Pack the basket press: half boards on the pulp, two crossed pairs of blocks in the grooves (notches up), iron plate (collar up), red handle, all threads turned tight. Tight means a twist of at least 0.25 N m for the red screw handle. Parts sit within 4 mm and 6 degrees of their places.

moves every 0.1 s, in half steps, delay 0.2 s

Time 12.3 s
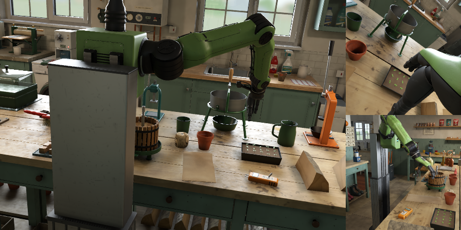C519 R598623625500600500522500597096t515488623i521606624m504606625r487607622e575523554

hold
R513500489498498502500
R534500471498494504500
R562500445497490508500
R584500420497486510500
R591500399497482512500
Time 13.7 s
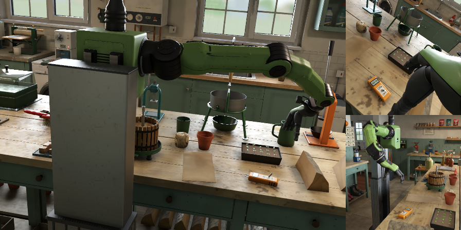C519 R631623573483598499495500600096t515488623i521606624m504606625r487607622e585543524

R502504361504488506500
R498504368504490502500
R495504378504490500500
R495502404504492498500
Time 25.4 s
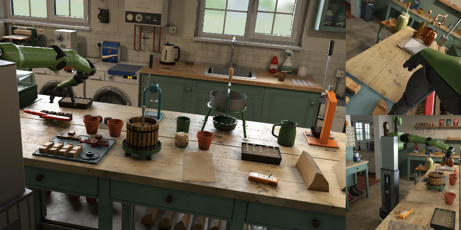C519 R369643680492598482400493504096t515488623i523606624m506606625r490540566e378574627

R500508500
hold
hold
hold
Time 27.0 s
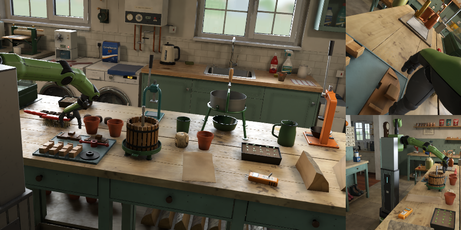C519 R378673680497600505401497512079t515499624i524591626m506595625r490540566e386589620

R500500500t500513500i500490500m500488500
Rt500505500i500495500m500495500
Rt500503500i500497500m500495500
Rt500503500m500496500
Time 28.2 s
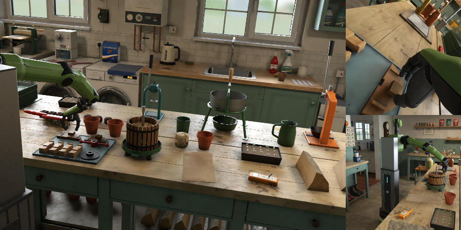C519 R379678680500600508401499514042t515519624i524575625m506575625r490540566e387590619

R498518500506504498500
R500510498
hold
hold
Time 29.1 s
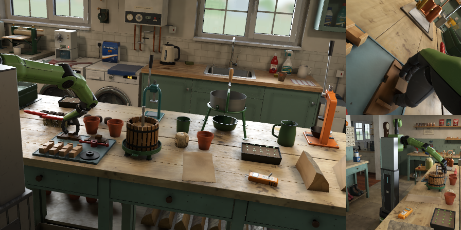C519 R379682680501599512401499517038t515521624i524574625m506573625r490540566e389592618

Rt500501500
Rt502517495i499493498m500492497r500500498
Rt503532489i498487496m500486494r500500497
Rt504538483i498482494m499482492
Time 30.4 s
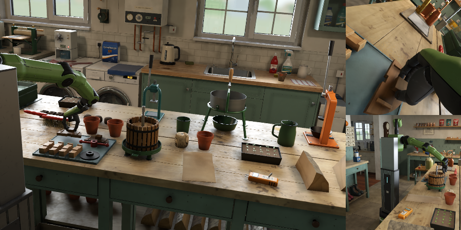C519 R379676680499600507401498513023t515528624i524566625m507566625r490541559e387590620

R455450537506490500500t501516496i499492498
R466470529508492499500t501518495r500502499
R483488513t502520494i499491497m500490496
hold
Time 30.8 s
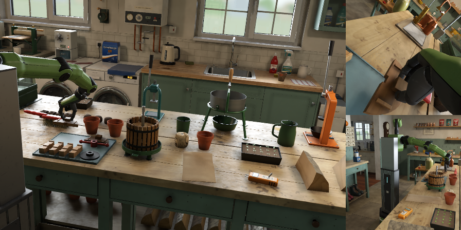C519 R372664687496600506400496506024t515527624i524566625m506565625r490542556e382585624

hold
Rt502521493
Rt502522493i499490497m499489496
R500494500t502523493e500492500
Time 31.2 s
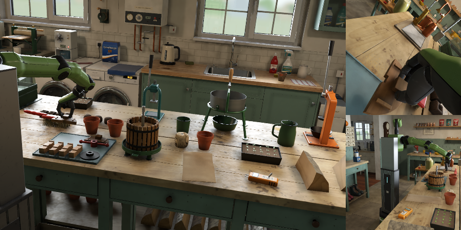C519 R370662688496600508400495504023t515527624i524565625m506565625r490543555e381584625

R500480500t502523492m499488495e500480500
R500464498e500464500
R498452498e498454500
R498442498e498450502
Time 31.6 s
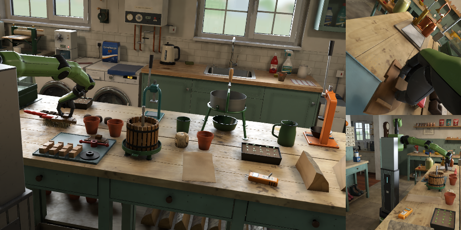C519 R370661689496600509400495504023t515527624i524565625m506565625r490543555e381583625

R500442498e496450502
R500446498e498452502
R500452496e500454500
R500452496e500454500
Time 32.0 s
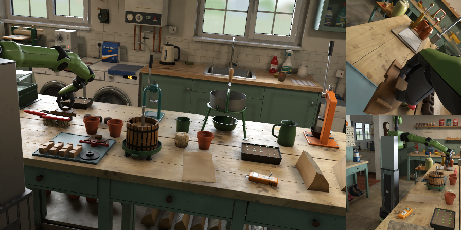C519 R370650689495600508400495504023t515527624i524565625m506565625r490543555e381573625

R500452496t501522493e500454500
R500456498e500454500
R498468498e502460498
hold
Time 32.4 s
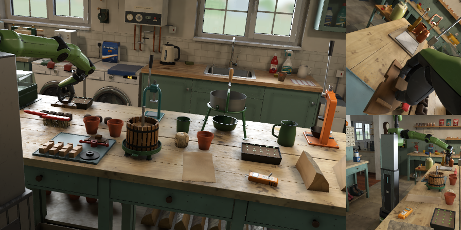C519 R370640689495600508400495504023t515527624i524565625m506565625r490543555e381563625

hold
Rt501521494m500489496
hold
hold
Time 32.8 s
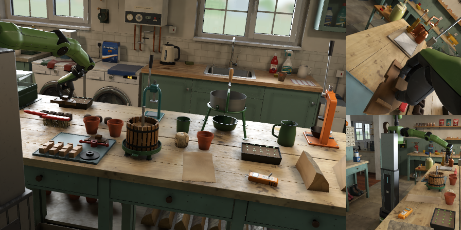C519 R370636688496600509400495504023t515527624i524565625m506565625r490543555e381558625

hold
B500500495
Rt502520494i498491498m500490496 B500500487
B500500475
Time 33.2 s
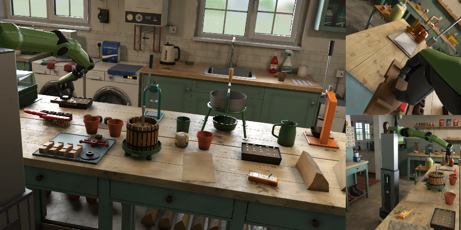C519 R370636688496600509400495504023t515527624i524565625m506565625r490543555e381558625

R504498498t502519494i499492498 B500500465
R506498498 B500500454
B500500446
R504498498 B500500438
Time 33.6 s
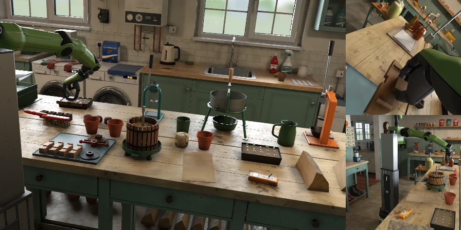C519 R381636686496600509401495510023t515527624i523565625m507565625r490543555e388558622

B500500432
B500500426
B500500421
B500500418
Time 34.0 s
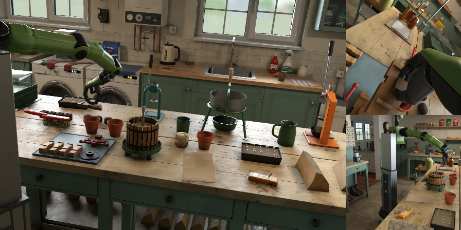C519 R412636676498600509404495527023t515527624i524565625m507565625r490543555e408558611

R500498498 B500500416
B500500417
B500500418
B500500420
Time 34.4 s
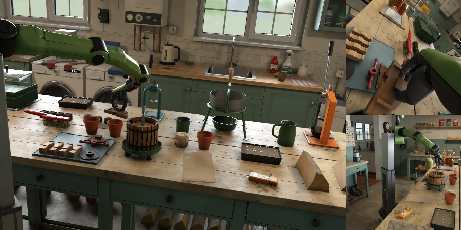C519 R450636654500600510413495549023t515527624i524565625m507565625r490543555e430558592

B500500424
B500500429
B500500436
B500500444
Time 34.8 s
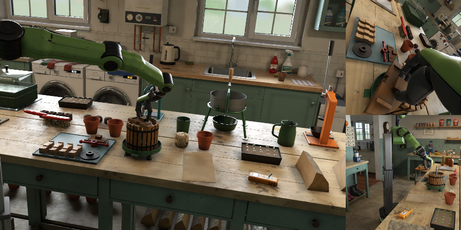C519 R481636623502600509427495568023t515527624i524565625m507565625r490543555e448558568

R498498502 B500500453
B500500463
R496500504 B500500473
B500500483
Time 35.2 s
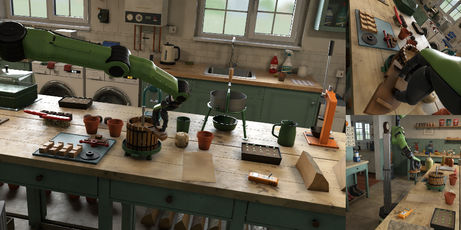C519 R499636598504600509439495579023t515527624i524565625m507565625r490543555e457558548

R496498504
hold
R498498502
hold
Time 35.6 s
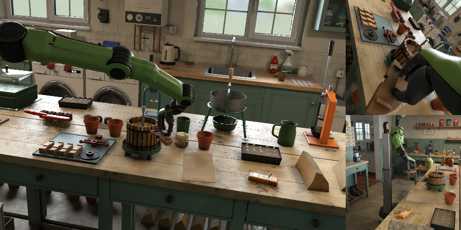C519 R504636589504600509444495582023t515527624i524565625m507565625r490543555e459558542

hold
R500500502500502500500
R503508520502510496500
R507520542503520492500
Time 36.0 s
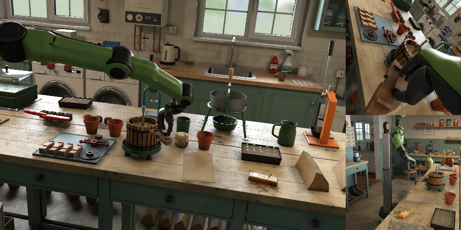C519 R503636589504600509443495582023t515527624i524565625m507565625r490543555e459558542

R511530565507534489500
R512536581511546487500
R512536583515552487500
R512530577515552485500
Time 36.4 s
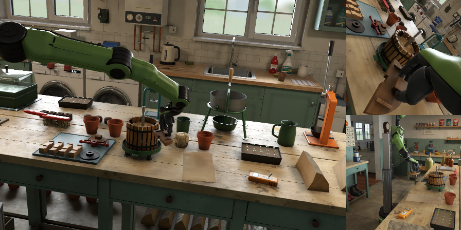C519 R505640600511599511459495591023t515527624i524565625m507565625r490543555e459558542

R509524570517554487500
R504518562519554487500
R502512554519554489500
R497506546519554489500
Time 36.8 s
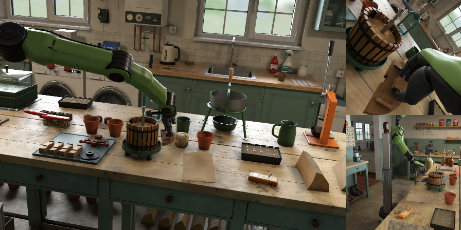C519 R508646615525596514495487599023t515527624i524565625m507565625r490543555e459560542

R493500537519552489500
R490496529517552489500
R487492521515552491500
R485490515513552491500
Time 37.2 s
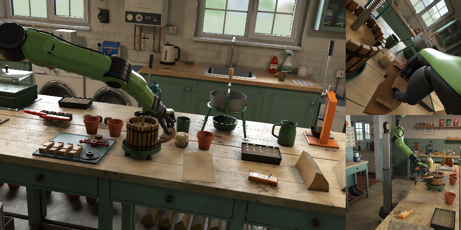C519 R507647624538591514530473592023t515527624i524565625m507565625r490543555e458566541

R481484509509552491500
R476478506505554492500
R470470500502556494500
R464464495498556498500
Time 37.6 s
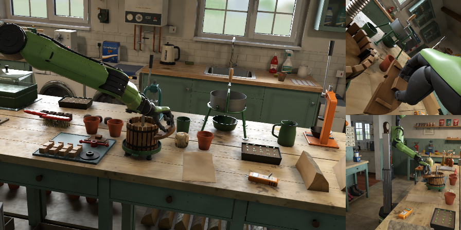C519 R505645626547588508556464575023t515527624i524565625m507565625r490543555e455575541

R459458491496554500500
R455456489494554506500
R449454494499552512500
R442456500503552516500
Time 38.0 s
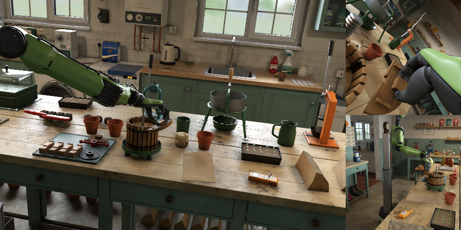C519 R496637625546588486582463544023t515527624i524565625m507565625r490543555e449585547

R436458509510552521500
R431462517514554525500
R432468529516554527500
R439478539516548529500
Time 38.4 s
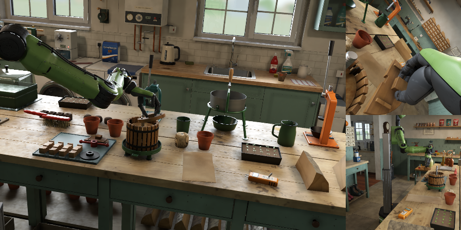C519 R483629626527593476596475509023t515527624i524565625m507565625r490543555e442591559

R463496547516530525500
R489512549513512517500
R505522540511500509500
R508522527508498505500
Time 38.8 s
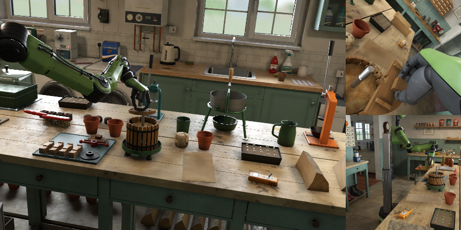C519 R472626635502598483598494479023t515527624i524565625m507565625r490543555e433591574

R505514514
hold
hold
hold
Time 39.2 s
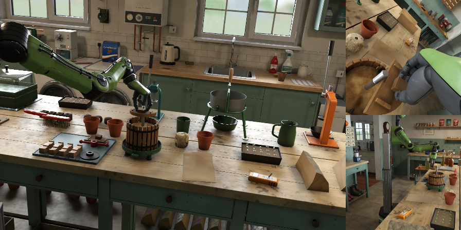C519 R473630640498599487598499480023t515527624i524565625m507565625r490543555e430589579

R500506502502502500500
R498512506504502500500
hold
R498502502
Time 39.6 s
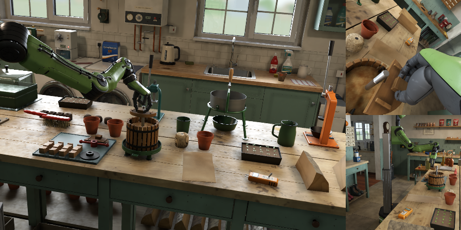C519 R473631640498599488598499479023t515527624i524565625m507565625r490543555e430590579

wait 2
R500500498500502500500
R500502500500504502500
hold
R498500500
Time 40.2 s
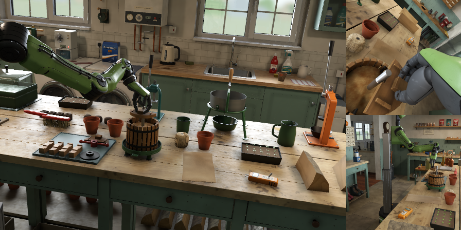C519 R473632641498599489598499478023t515527624i524565625m507565625r490543555e429590579

hold
hold
hold
R500508500e500510498
R500524500e500526498
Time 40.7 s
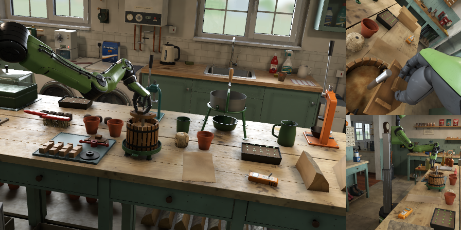C519 R473632641498599489597500477023t515527624i524565625m507565625r490543555e429590580

R498542500e500542498
R498552500e500548498
R500554500e498548498
R500548500e500546498
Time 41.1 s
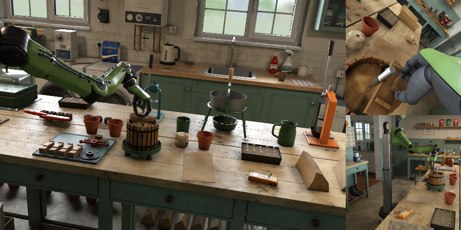C519 R473637641498599489597500477023t515527624i524565625m507565625r490543555e429594580

R500538500e502544500
R500524500e504536500
R500508500
hold
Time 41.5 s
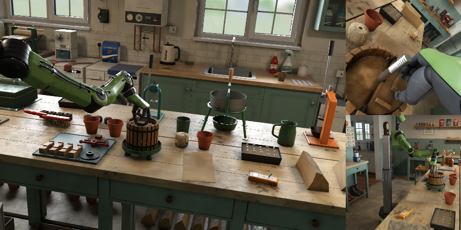C519 R473648641497599489597500477023t515527624i524565625m507565625r490543555e429604580

hold
hold
hold
Rt501512497i499495499m499494498
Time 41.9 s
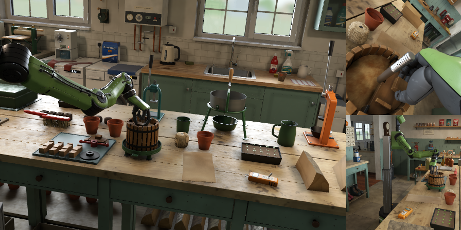C519 R473649641498599489597500477023t515527624i524565625m507565625r490543555e429606580

Rt500502500i500499500m500499500
Rt500499500i500501500m500501500
Rt500498500i500502500m500503500
Rt500497500i500504500m500504500
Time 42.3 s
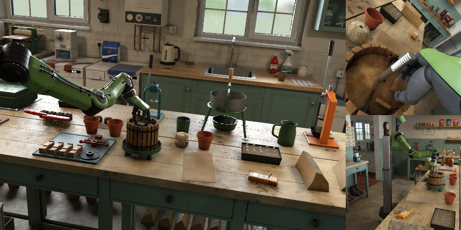C519 R473649641498599489597500477025t515526625i524566626m506566626r490543555e429606580

Rt500495500i500506500m500506500r500499502
Rt500496500r500499505
Rt500498500r500499505
Rr500499505
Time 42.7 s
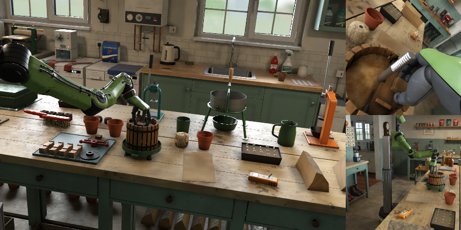C519 R473649641498599489597500477035t515522625i524571626m507571626r490543557e429606580

Rr500499505
R500494500r500499504
R500476500r500499503
R500452500500500498500r500499502
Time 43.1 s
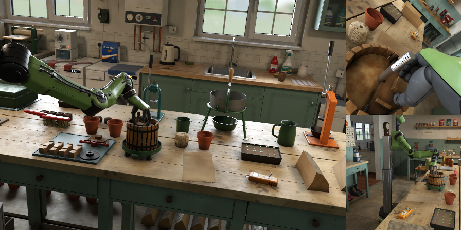C519 R473649641498599489597500477037t515520625i524573626m507573625r490541563e429606580

R502430502502498498500
R508418501504498496500
R514414503506496494500
R514422505508496493500t500497500i500503500m500503500
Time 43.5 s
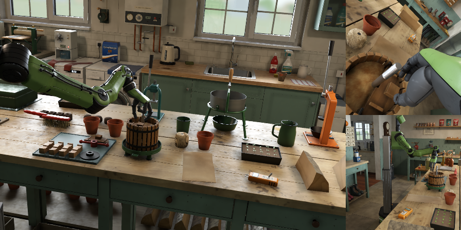C519 R473638641499599490597499478038t515520625i524573626m507573625r490540566e431604580

R512440505508496493500
R508462503506498496500
R504484502
hold
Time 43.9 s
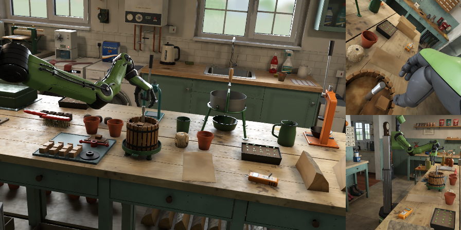C519 R476623642504600495598495480042t515518625i524575626m507576625r490540566e434599580

R500500500
hold
B500500502
B500500513
B500500530
